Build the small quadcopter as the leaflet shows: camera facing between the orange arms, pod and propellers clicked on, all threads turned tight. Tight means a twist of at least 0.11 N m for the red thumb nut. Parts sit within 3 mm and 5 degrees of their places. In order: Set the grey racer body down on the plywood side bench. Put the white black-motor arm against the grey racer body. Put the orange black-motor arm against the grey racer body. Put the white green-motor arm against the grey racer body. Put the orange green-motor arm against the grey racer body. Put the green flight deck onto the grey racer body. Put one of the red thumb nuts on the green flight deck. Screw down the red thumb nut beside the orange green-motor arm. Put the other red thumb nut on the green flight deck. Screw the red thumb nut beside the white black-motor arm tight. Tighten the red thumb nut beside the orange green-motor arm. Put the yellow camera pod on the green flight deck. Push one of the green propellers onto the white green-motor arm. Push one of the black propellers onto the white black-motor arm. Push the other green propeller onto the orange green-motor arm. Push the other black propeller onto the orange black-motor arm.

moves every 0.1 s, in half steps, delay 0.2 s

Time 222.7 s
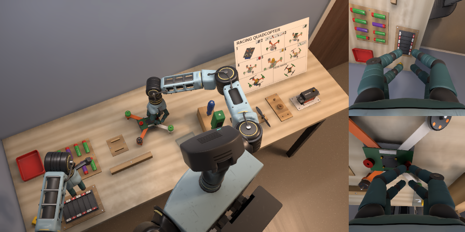C561 R487852438503599484598501521004t519491631i519511631m481511631r481490631e559777441 L414801343500600500558500419016t519516631i519484631m481484631r481516631e421751268

R484514503496634500500i500499501
R485514506496632500500t500494502e518502501
R486514508496632500500t500494502i500499501e513500501
R488514512496632502500t500494502
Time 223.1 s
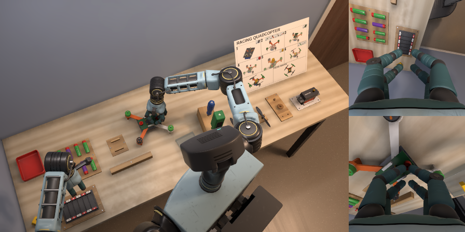C561 R485852439492599486590501456004t519491631i519511631m481511631r481490631e563778441 L414801344500600500558500418016t519516631i519484631m481484631r481516631e421751268

R490514513498632501500t500494502i500499500
R494514516499632503500
R496514517499632503500
R499514518497620503500t500494502
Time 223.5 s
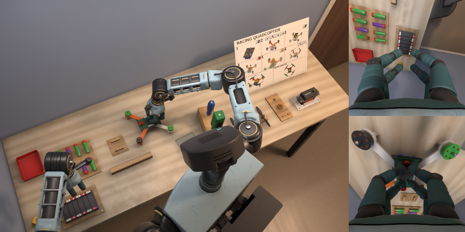C561 R483852441484599495535501406003t519490631i519510631m481511631r481490631e565777441 L414801344500600500558500419016t519516631i519484631m481484631r481516631e421750268

R502514514497600503500i500501501
R504510509498570501500
R505504507498540501500t500495502i500502501
R505500502
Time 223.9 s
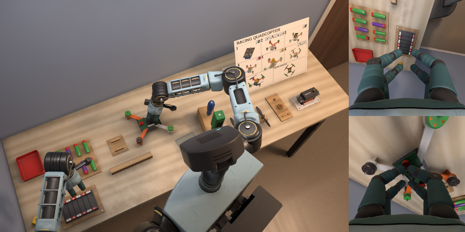C561 R482852444484598505470500404003t519489631i519509631m481511631r481490631e565778441 L414801343500600500558500419016t519516631i519484631m481484631r481516631e421750268

Ri500503501
R504500500
Ri500502500
Rt500503499
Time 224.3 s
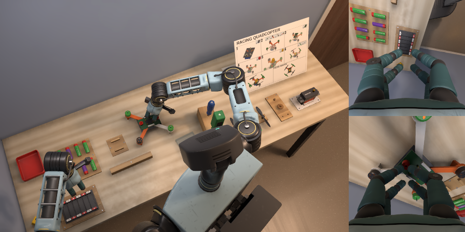C561 R482852444484599507459500409009t519485632i519510631m481511631r481490631e565778441 L414801344500600500558500419016t519516631i519484631m481484631r481516631e421750268

Rt500505499
Rt500499499i500507500m500506500r500494500
R502498499t500497499i500508500
R502496499t500496499i500506500m500505500
R502494499i500501500
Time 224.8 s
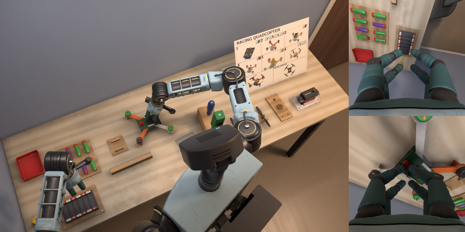C561 R482852444484599507459500409011t519486632i519514631m481513631r481488631e565778441 L414801344500600500558500419016t519516631i519484631m481484631r481516631e421750268

R501490497500498500500
R500490496500480500500
R499492494501454502500t500501500e499490503
R500496489501420502500
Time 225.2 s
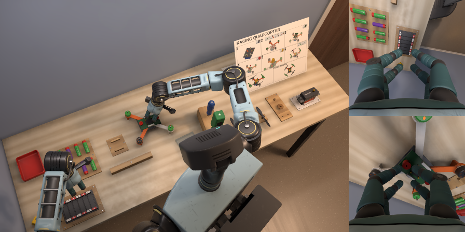C561 R482851444484599506460499408017t519483631i519517631m481516631r481484631e566778441 L414801344500600500558500419016t519516631i519484631m481484631r481516631e421750268

R502498484501392502500
R505500481500374500500
R507498482500368500500
R508500483500366500500
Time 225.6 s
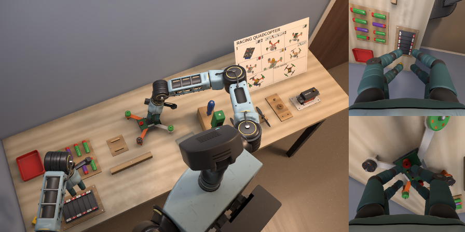C561 R482850442483598497515500401016t519484631i519516631m481516631r481484631e566776441 L414801344500600500558500419016t519516631i519484631m481484631r481516631e421751268

R511500485501368502500
R512500486501386502500
R511498491501410502500
R508498494500446500500
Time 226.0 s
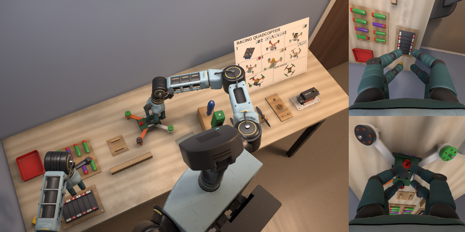C561 R483850439488598487573500432016t519484631i519516631m481516631r481484631e564777441 L414801344500600500558500419016t519516631i519484631m481484631r481516631e421751268

hold
R502500499500492500500
R502500499
hold
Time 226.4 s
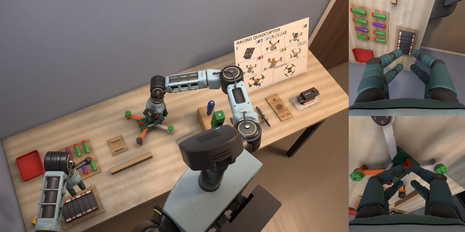C561 R485850438493598484591500458016t519484631i519516631m481516631r481484631e563777441 L414801344500600500558500419016t519516631i519484631m481484631r481516631e421751268

hold
Rt500505500i500494500m500495500r500505500
R502500499
R502502499m500495500r500505500
R502506499t500505498i500491497m500491497r500509497
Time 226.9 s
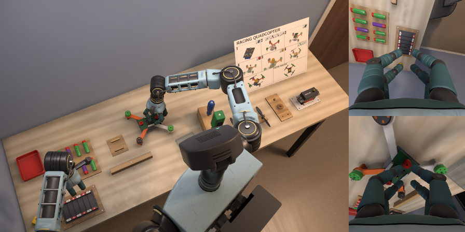C561 R485850438492598484591500458009t519488631i519513631m481513631r481486631e563777441 L414801344500600500558500419016t519516631i519484631m481484631r481516631e421751268

R502508499t500501500i500498499m500499499r500501499
R502512499i500501500m500499500r500501500
R502512499i500503501m500502501r500498501
R502516499
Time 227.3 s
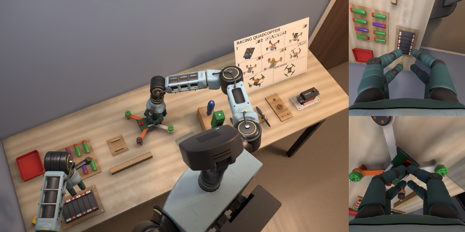C561 R485851439492598484591500458001t519490631i519508630m481509630r481491630e563778441 L414801344500600500558500419016t519516631i519484631m481484631r481516631e421751268

R501520497i500504502
R501524497i500505503
R500524500i500506504e493502499
R500524500498502501500
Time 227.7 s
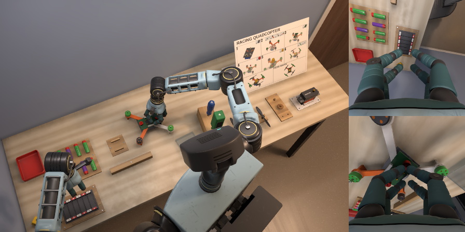C561 R485852438493599485591500458001t519490631i519507628m481510631r481490631e562778441 L415801343500600500558500418016t519516631i519484631m481484631r481516631e421751268

R498524501498510501500i500507505
R498524501496524502500i500508505
R495524504496542502500i500509506
R493524505496558502500
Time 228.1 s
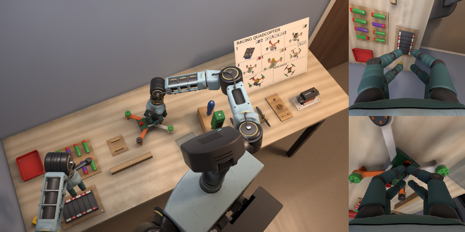C561 R484852439492599486587500451001t519490631i519507628m481510631r481490631e562777441 L415801343500600500558500418016t519516631i519484631m481484631r481516631e421750268

R493524505496568502500i500510507
R492524508497572503500t500499501i500511507
R493524509495574504500i500512507
R493524509495574504500i500513507
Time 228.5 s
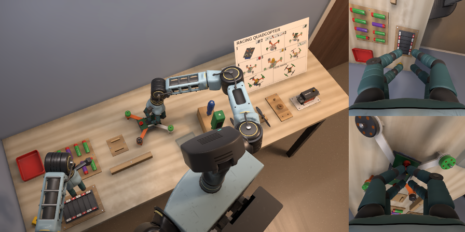C561 R483852440487599491562501422001t518489631i519506629m481510631r481490631e563777441 L415801343500600500558500419016t519516631i519484631m481484631r481516631e421750268

R496526510497574503500i500514507
R496526510497574503500i500516508
R497526512497574503500
R498526512497574503500i500518508
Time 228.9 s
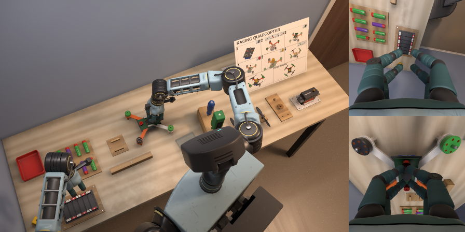C561 R482852441485599496530501404001t518489631i519506629m481510631r481490631e564777441 L415801343500600500558500419016t519516631i519484631m481484631r481516631e421750268

R499526513499574503500i500519508
R501526513500572504500t500501499i500521508
R501526513500562504500i500522508e502506499
R502526510500548504500t501501499i500523508
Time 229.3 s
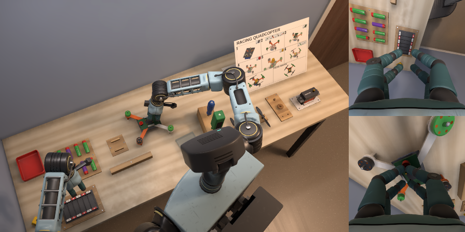C561 R482852443484599502488500401000t518489632i519505629m481510631r481490631e564778441 L415801343500600500558500419016t519516631i519484631m481484631r481516631e421750268

R501526508500530504500i500525508
Ri500527508
R499526503501500502500i500528508
R500526500501490502500t499500500i500529508
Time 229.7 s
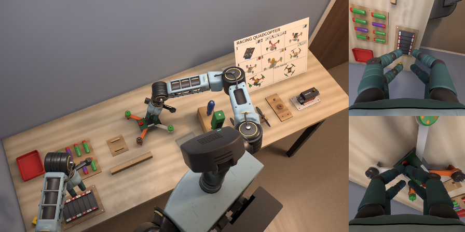C561 R482852444484599505467499406000t519489631i519504629m481510631r481490631e564778441 L414801343500600500558500419016t519516631i519484631m481484631r481516631e421751268

R500518500501488502500i500530508
R503510501i500531508
R504506500i500531507
R502498499i500504500
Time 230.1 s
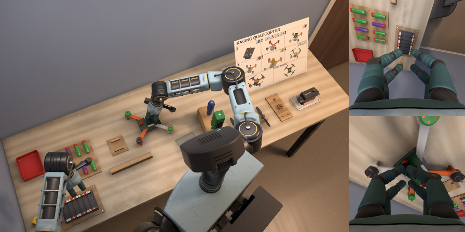C561 R482852444485599504472499404013t518491630i519520635m481510631r481490631e564778441 L414801344500600500558500419016t519516631i519484631m481484631r481516631e421751268

R503496497502500504500t500498502i500484496
Ri500479495
R502498499t501498501i500484495
Rt501498501
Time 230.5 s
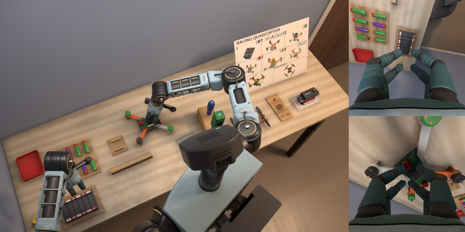C561 R482852444483599505472500404013t518490631i519519634m481510631r481490631e565777441 L414801344500600500558500419016t519516631i519484631m481484631r481516631e421751268

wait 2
Ri500499500
hold
R502496499
R502494499t499500500
R502494499
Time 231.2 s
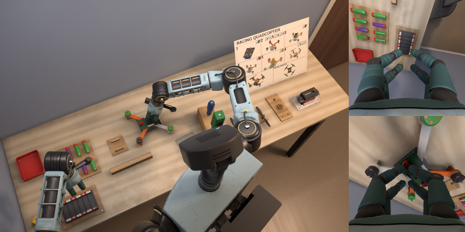C561 R482852444483598505472500404006t519489632i519511631m481510631r481490631e566777441 L414801344500600500558500419016t519516631i519484631m481484631r481516631e421751268

Rt500501499
Rt500501499
hold
hold
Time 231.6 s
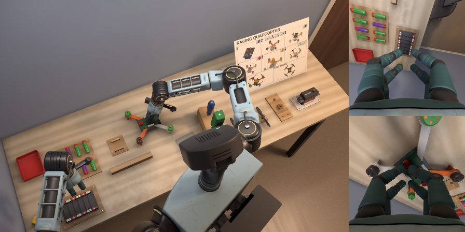C561 R482851444483598505472500404005t519490631i519511631m481510631r481490631e566777441 L414801344500600500558500419016t519516631i519484631m481484631r481516631e421751268

Rt500494500i500505500m500506500r500494500
hold
R502498499t500495500
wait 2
R502498499
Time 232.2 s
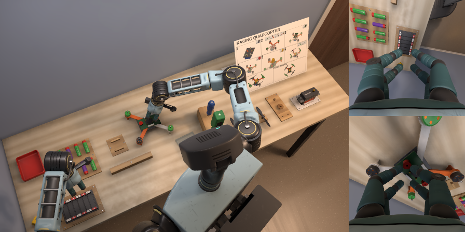C561 R482851444483598505472500404015t519484631i519515631m481516631r481484631e566777441 L414801344500600500558500419016t519516631i519484631m481484631r481516631e421751268

R502496499
hold
hold
hold
Rt500505500i500495500m500496500r500504500
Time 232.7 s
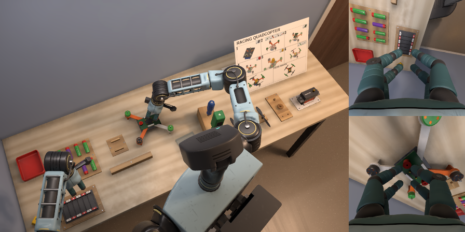C561 R482850444483598505472500404016t519484631i519516631m481516631r481484631e566777441 L414801344500600500558500419016t519516631i519484631m481484631r481516631e421751268

R501500497
R501502497m500496500r500504500
R501506497t500502499i500496498m500497499r500503499
R502508499t500508497i500486494m500487495r500513495
R502510499t500503499i500494498m500495498r500505498
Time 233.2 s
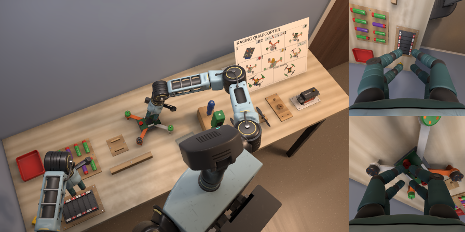C561 R482851444483598505472500404005t519489630i519510631m481512631r481488631e566777441 L414801344500600500558500419016t519516631i519484631m481484631r481516631e421751268

R502512499t500508496i500487494m500487494r500513494
R499516498t500496501i500505502m500505502r500495502
R499520498t500502500i500496499m500496499r500504499
R499522498t500507498i500489495m500489495r500511495
